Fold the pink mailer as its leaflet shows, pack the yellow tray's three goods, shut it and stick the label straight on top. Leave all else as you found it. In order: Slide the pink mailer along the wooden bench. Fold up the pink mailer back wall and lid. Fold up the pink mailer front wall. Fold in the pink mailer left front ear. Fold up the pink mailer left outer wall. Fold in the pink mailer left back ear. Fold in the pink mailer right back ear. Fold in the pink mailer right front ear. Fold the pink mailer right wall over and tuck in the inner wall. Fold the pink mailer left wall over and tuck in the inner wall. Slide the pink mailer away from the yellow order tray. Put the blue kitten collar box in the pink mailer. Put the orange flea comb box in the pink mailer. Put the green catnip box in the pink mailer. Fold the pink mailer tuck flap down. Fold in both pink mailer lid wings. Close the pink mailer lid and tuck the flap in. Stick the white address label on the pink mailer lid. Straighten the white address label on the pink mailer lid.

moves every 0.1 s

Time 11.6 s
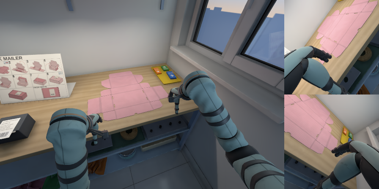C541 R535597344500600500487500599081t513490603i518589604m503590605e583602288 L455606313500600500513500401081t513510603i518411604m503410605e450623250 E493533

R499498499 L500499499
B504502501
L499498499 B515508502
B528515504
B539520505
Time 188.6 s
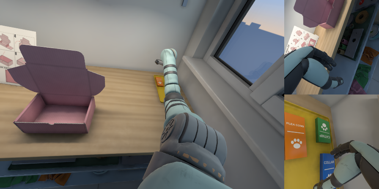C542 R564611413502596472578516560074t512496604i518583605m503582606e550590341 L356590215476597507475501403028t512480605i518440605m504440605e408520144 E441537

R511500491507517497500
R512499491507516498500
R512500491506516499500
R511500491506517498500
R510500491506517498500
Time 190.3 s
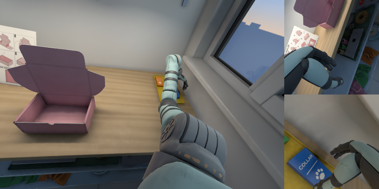C542 R577613404500600500600500494074t512496604i518583605m503582606e545598337 L356590215476597507475501403028t512480605i518440605m504440605e408520144 E441537

hold
R501498499
hold
hold
R497512498e503505496
R494524498
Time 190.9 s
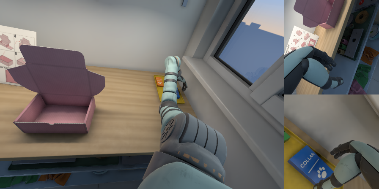C542 R577617404500600500600500495074t512496604i518583605m503582606e546599336 L356591215476597507475501403028t512480605i518440605m504440605e408520144 E441537

R495523498500501500500
R498516498
R498510499
R498504499
R497502499
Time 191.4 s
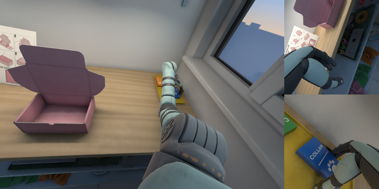C542 R575625404500600500600500494074t512496604i518583605m503582606e546602334 L356591215476597507475501403028t512480605i518440605m504440605e408520144 E441537

R497503499
hold
R500499499
Rt500504500i500497500m500498500
Rt500506500i500494500m500496500
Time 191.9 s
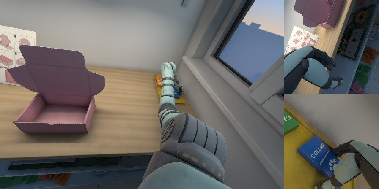C542 R574626404500600500600500494071t513498604i518581605m503582606e546602333 L356591215476597507475501403028t512480605i518440605m504440605e408520144 E441537

Rm500496500
Rt500505500i500495500m500495500
Rt500505500i500494500m500495500
Rt500506500i500494500m500495500
Rt500505500i500494500m500495500
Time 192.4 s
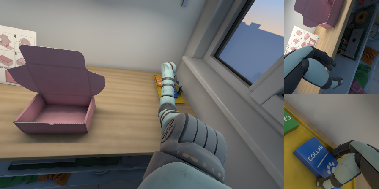C542 R574626404500600500600500494055t513506604i518572605m503575606e546602333 L356591215476597507475501403028t512480605i518440605m504440605e408520144 E441537

Rt500505500i500494500m500495500
Rt500499500i500499500m500495500
Rm500495500
Rt500501500m500500499
Rt500508500i500496500m500499499
Rt501515499i500492499m500498499
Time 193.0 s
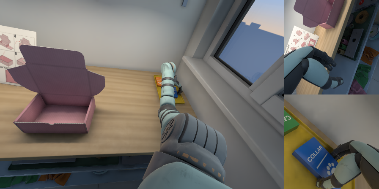C542 R574626404500600500600500494053t513506604i518571605m503571605e546602333 L356591215476597507475501403028t512480605i518440605m504440605e408520144 E441537

Rt501518499i499489500m500495500
Rt501516499
Rt501516498i499488499m500493499
R500498499
R500494499
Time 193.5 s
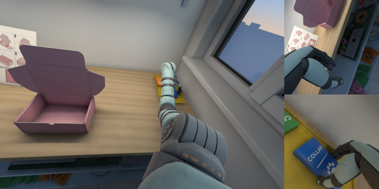C542 R574625404500600500600500494049t513508604i517569605m503569605e546602333 L356591215476597507475501403028t512480605i518440605m504440605e408520144 E441537

R500488499
R500478499500499500500
R499470499500498499500
R496474497499493498500
R492482495498488497500e502505496
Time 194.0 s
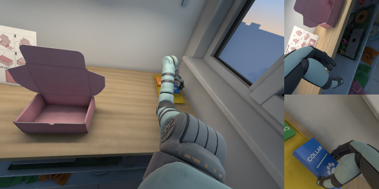C542 R573614403502600499600498502049t513507604i517569605m503569605e543601335 L356591215476597507475501403028t512480605i518440605m504440605e408520144 E441537

R490488493498485496500
R489491493498483496500
R489492493497482495500
R488491493497482495500
R488492493497483496500
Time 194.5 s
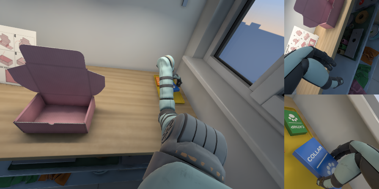C542 R566609400512599497593490535049t513507604i517569605m503569605e547606330 L356590215476597507475501403028t512480605i518440605m504440605e408520144 E441537

R489492493497483496500
R489492493498482496500e512504491
R489492493498482496500e514503492
R489492493497483496500e512502493
R488492493497483496500t500517499i500490499m500495500
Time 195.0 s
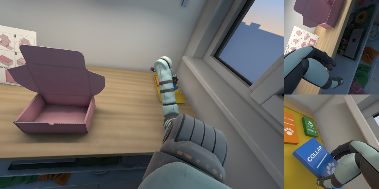C542 R560606396522598498575485564049t513507604i517569605m503569605e553609325 L356591215476597507475501403028t512480605i518440605m504440605e408520144 E441537

R488491493497482496500
R488492493498482496500
R489492493498482495500
R490492493497483495500
R489491493497483496500e513496497
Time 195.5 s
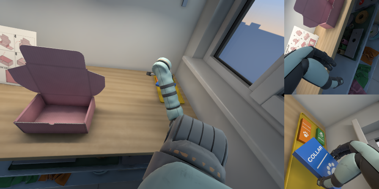C542 R553602393531595502547482586049t512507605i518569605m503570606e560609322 L356591215476597507475501403028t512480605i518440605m504440605e408520144 E441537

R489491493497482496500
R489492493497482496500
R489492493498483496500
R489492493498483496500
R489492492497482496500
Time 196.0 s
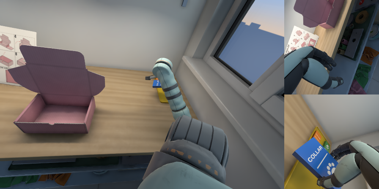C542 R547598390538592510513484598049t512507605i518569605m503570606e567606320 L356591215476597507475501403028t512480605i518440605m504440605e407520144 E441537

R489492492497482496500e514492499
R489492493497482496500
R489492493497482496500
R489492493498483496500
R489491493498483496500
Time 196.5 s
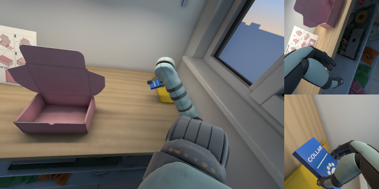C542 R541595386541590518481489598049t512507605i518569605m503570606e574602319 L356590215476597507475501403028t512480605i518440605m504440605e408520144 E441537

R489492492497482495500
R488492491497482496500
R487492491498483496500
R482492489498482496500
R476493487497482496500
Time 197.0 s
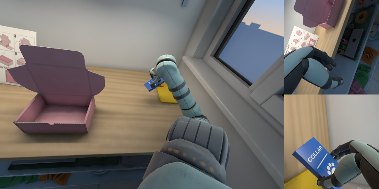C542 R531591381540587529446497584049t512507605i518569605m503570606e577598321 L356591215476597507475501403028t512480605i518440605m504440605e407520144 E441537

R470494484497482496500
R465495481497482495500
R459495478497483495500
R455495476497483496500e487482523
R454496475497482497500e482483524
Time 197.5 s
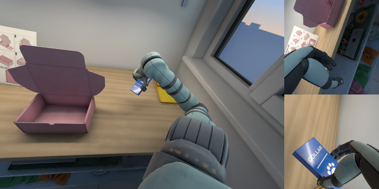C542 R509589370537584538421507561049t512508605i518569605m503570606e573590330 L356591215476597507475501403028t512480605i518440605m504440605e407520144 E441537

R454496475497482497500e480480525
R455496473497483498500e477479524
R457496469497484499500e475481521
R460498466496486501500e474485519
R462499463495487503500e472490516
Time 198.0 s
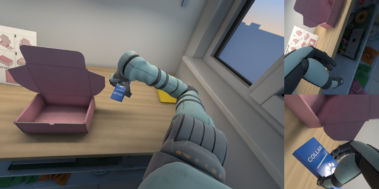C542 R485588353528586543407513534049t512508605i518569605m503570606e561578342 L356591215476597507475501403028t512480605i518440605m504440605e408520144 E441537

R463501462495488505500e469496513
R463501463494489506500e466501510
R461503467493490506500e461509507
R457503474492491505500e456517503
R453504482491491505500e453523498
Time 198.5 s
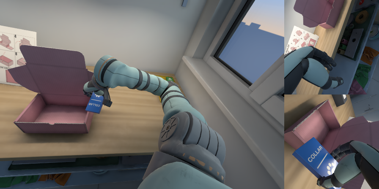C542 R463591336513592537401508514049t512508605i518569605m503570606e542579347 L356591215476597507475501403028t512480605i518440605m504440605e408520144 E441537

R450505489491492505500t502517498e453526493
R448506494490493504500e453526489
R447506498490493504500e453523486
R446507499490493504500e455520483
R446507500490493504500e455515481
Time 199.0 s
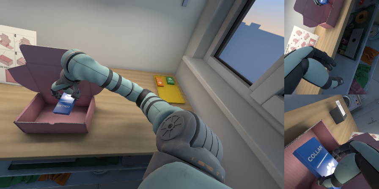C542 R434595333504598520400504499049t513508605i518569605m503570606e517590341 L356590215476597507475501403028t512480605i518440605m504440605e408520144 E441537

R445506500490493504500e456510480
R449506499491494504500
R469504499494496503500
hold
hold
